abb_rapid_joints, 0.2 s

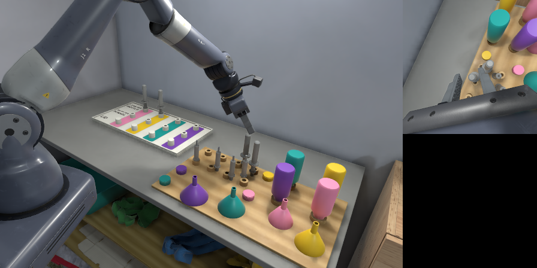R joints 41 52 72 -32 34 -121, 486 -456 929, 11 -49 -86, -97 -23 0, 37. Torso joints 535. Base. Camera -334 -433 1326, 87 14 -47, 18 -98 4
MoveAbsJ [40.8,52.1,72.4,-32.1,34.4,-120.7], vmax, fine, tool0;
g_MoveTo 37.0;
Set_torso [534.9];
Set_base [0.0,0.0,0.0];

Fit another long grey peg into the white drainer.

MoveAbsJ [40.8,53.1,72.5,-33.0,33.4,-119.6], vmax, fine, tool0;
